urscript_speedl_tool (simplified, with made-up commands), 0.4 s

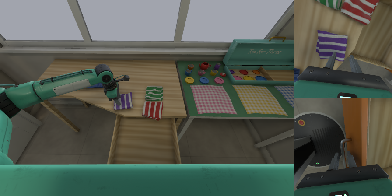R -25 724 18, -2 97 26, -3 -26 97, 26. L -167 565 423, 15 99 1, 12 0 -99, 44. Base. Head 0 52. Camera 1395, 0 79 61, 100 0 0

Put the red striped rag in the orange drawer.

right: speedl(in_tool([-0.016, 0.001, -0.067, -0.02, 0.36, -0.02]), a=5)
right: rq_move(195)
left: speedl(in_tool([0.000, 0.000, 0.000, 0.00, 0.00, 0.00]), a=5)
left: rq_move(152)
set_base([0.001, 0.000, 0.000])
set_head([0.00, 0.00])
